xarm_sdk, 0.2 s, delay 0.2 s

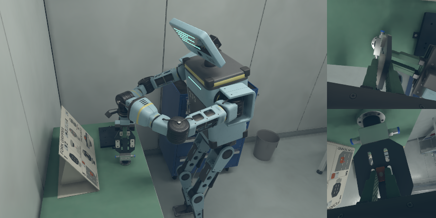R 531 67 128, 17 91 -37, -98 18 -1, 15. L 537 92 189, 2 0 -100, -18 -98 0, 16. Camera 734 1199 1008, -30 -81 -51, -95 31 6
right.set_servo_cartesian([531.1, 66.9, 128.1, -179.1, 68.2, -99.5])
right.set_gripper_position(114)
left.set_servo_cartesian([536.6, 91.8, 189.4, -179.9, -1.3, -10.3])
left.set_gripper_position(122)

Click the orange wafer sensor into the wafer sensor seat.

right.set_servo_cartesian([532.3, 64.9, 127.2, -179.5, 67.7, -99.9])
right.set_gripper_position(206)
left.set_servo_cartesian([535.3, 92.4, 170.8, -179.9, -0.6, -10.5])
left.set_gripper_position(0)
